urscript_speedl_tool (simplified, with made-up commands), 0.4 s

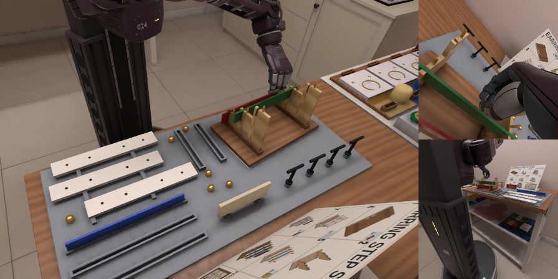R 216 444 645, -5 100 -5, 57 -1 -82, 0, tips 12 34 102, 18 45 104, 3 48 105, -11 48 102, -24 58 92. Base. Camera 1399, 5 72 69, 100 -8 0

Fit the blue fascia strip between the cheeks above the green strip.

speedl(in_tool([-0.011, 0.001, -0.020, 0.00, 0.00, 0.00]), a=5)
rq_move(195)
set_thumb([0.003, -0.029, 0.007])
set_index([0.000, 0.025, 0.000])
set_middle([0.000, 0.020, 0.000])
set_ring([0.000, 0.020, 0.000])
set_little([0.000, 0.000, 0.000])
set_base([0.000, 0.000, 0.000])
